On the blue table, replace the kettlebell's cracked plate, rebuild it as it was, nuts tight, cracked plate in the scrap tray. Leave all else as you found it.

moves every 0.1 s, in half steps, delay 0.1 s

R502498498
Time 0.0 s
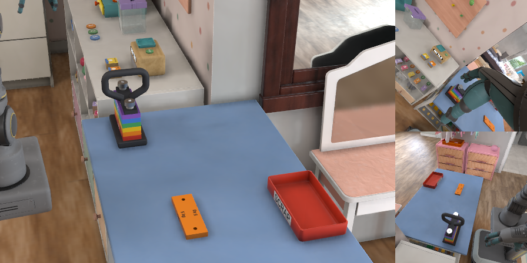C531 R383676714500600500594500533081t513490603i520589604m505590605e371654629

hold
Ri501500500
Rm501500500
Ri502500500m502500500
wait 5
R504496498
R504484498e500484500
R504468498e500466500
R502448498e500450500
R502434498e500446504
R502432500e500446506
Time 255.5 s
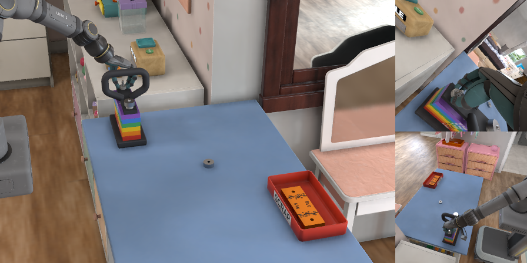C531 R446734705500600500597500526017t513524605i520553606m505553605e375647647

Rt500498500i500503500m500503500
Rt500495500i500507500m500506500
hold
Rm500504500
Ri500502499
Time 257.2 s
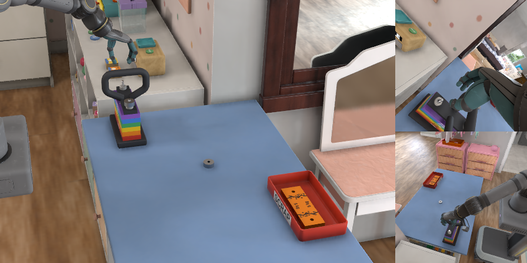C531 R446711705500600501597499526031t512518605i520561605m505561605e374639638

R550446454t500492500i500507500m500508500
R569488436
R584528425
R592550418
R593562416
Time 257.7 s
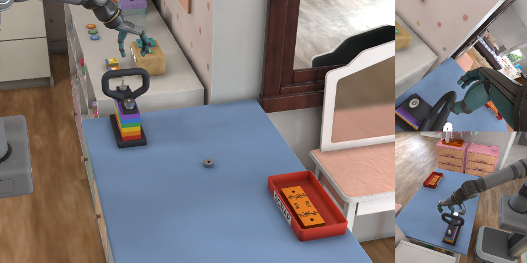C531 R457704695500600500597500526045t512511605i520568605m505568605e378635632

R593564416500500500500
R593566416
R593566416
R593568416
R591566416500498500500
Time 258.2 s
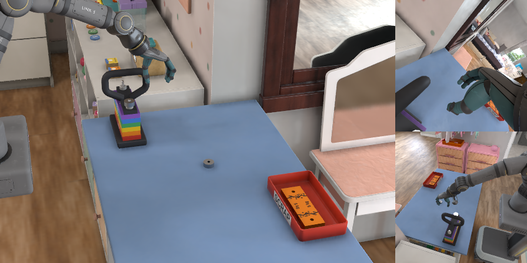C531 R476717678500600500597500526046t512510605i520568605m505569605e389638631

R591566416
R593564416
R593566416
R592566418
R590570418
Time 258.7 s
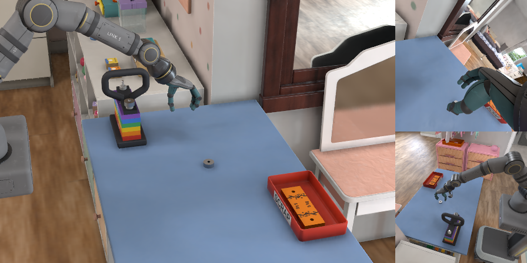C531 R495731662500600500596500527046t512510605i520568605m505569605e406645626

R584576423
R575592432
R560604445
R539602465
R522588480
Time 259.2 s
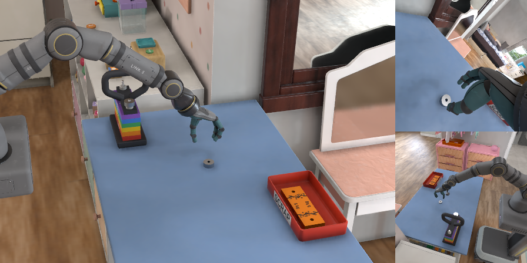C531 R511749648499600500596501527046t512510605i520568605m505569605e421659619

R509558491
R504530496
R500510498
hold
hold
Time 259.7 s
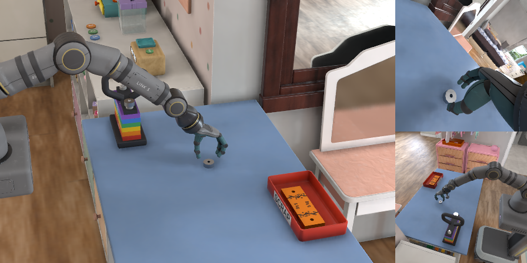C531 R513759646500600500596500527046t512510605i520568605m505569605e426668618

hold
R502510498t500504500i500497500m500497500
R502522498i500499500m500499500
R502534498t501509499i500496500m500497499
R500538498t500501500i500499500m500499500
R500530498t500506499i500496500m500496500
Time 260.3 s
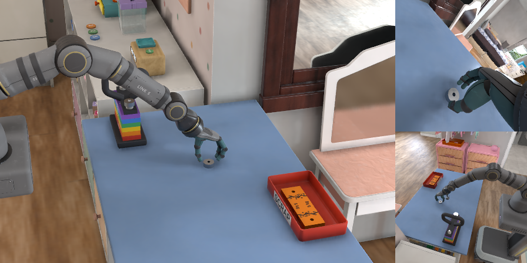C531 R513762646500600500596500527038t513516604i520566605m505566605e427670618

R500518498t500498500i500499500m500499500
Rt500498500m500499500
R500502500
hold
Rt500504500i500496500m500496500
hold
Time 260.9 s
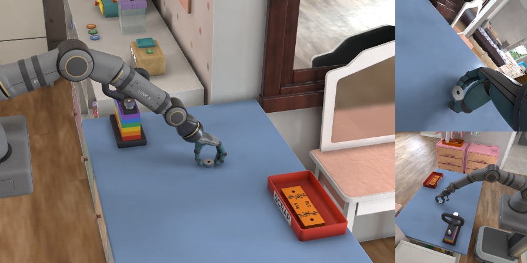C531 R513765646500600500596500527037t513515604i520564605m505565605e427673618

Rt500504500i500495500m500496500
Rt500504500i500496500m500496500
Rt500504500i500496500m500496500
Rt500499500i500496500m500496500
Rt500501500i499500500m501500500
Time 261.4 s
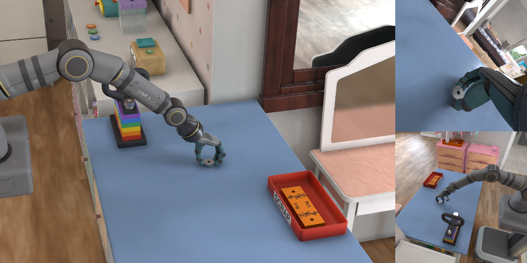C531 R513766646500600500596500527027t513519604i520559605m505559605e427673618

Rt501507498i499498499m500498499
Rt501515497i499496499m500496499
Rt501517496i499493499m500494498
Ri499492498m500493498
Rt501515496i499490497m500492497
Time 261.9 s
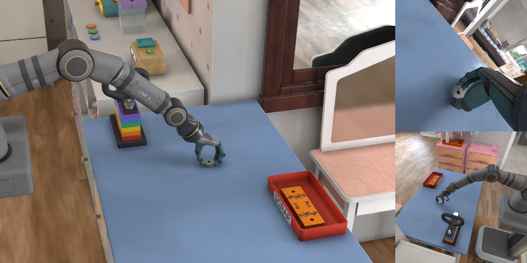C531 R513766646500600500596500527024t513521604i520559605m505558605e427673618

hold
Ri499491498
hold
hold
R500486498
R500472500
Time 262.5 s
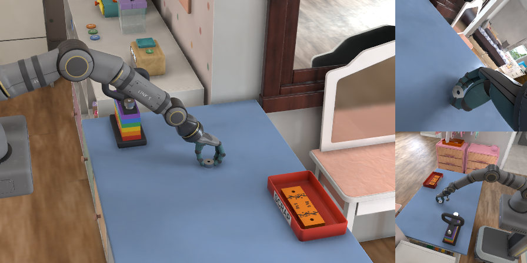C531 R513766646500600500596500527024t513521604i520558605m505557605e427673618

R496442502
R489416509
R472394522
R453386538
R434392556
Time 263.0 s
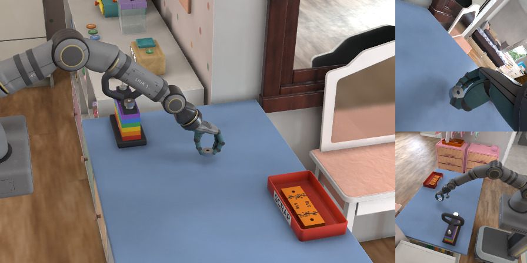C531 R511754647500600500596500527024t513521604i520558605m505557605e424664618

R421402569
R414414575
R410418580
R408420580
R408422580
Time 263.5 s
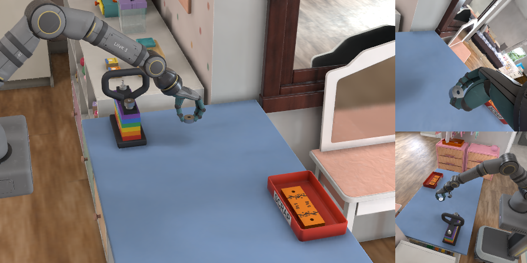C531 R496734661500600500596500527024t513521604i520558605m505557605e409648626

R408422578
R408422578500502500500
R408422578
R408422580
R408422580
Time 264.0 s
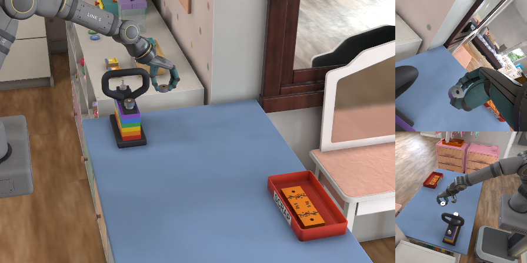C531 R477719677500600500597499526023t512521604i520558605m505556604e391639631

R408422580
R408422578
R410424578
R412440575
R419466571
